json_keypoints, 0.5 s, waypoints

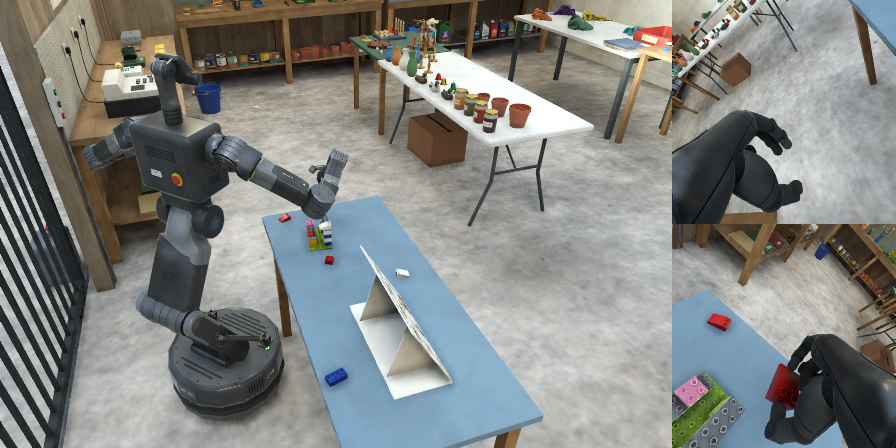R 445 -307 179, -2 -1 -100, 57 82 -2, 26, tips 17 20 107, 17 77 108, 6 45 63, -10 42 56, -22 42 51. L 362 339 172, 0 0 -100, -91 42 0, 41, tips 15 -19 124, 24 -74 125, 6 -75 125, -10 -40 66, -21 -39 60. Base. Camera -1116 -1297 1260, 71 43 -56, 50 -87 -3
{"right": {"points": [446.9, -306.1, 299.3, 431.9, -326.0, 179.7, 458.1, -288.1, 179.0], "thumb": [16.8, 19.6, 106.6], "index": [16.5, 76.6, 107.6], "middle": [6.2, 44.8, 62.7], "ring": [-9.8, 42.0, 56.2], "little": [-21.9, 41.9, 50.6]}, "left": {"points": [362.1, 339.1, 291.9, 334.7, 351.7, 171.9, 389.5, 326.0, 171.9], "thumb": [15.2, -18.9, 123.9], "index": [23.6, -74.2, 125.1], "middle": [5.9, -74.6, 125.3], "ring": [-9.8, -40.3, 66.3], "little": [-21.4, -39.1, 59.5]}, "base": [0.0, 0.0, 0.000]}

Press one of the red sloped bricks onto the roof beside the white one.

{"right": {"points": [389.0, -339.8, 293.4, 388.3, -357.4, 173.7, 386.6, -326.5, 173.1], "thumb": [17.9, 34.9, 102.2], "index": [18.4, 60.5, 102.0], "middle": [6.2, 44.9, 62.7], "ring": [-10.6, 41.8, 56.7], "little": [-21.3, 41.1, 51.1]}, "left": {"points": [361.9, 339.3, 292.0, 334.1, 352.0, 172.0, 389.4, 326.1, 172.0], "thumb": [15.3, -18.9, 123.9], "index": [24.0, -74.9, 125.3], "middle": [6.3, -74.8, 125.4], "ring": [-10.2, -40.4, 65.6], "little": [-20.8, -39.1, 59.7]}, "base": [0.2, 0.1, 0.001]}
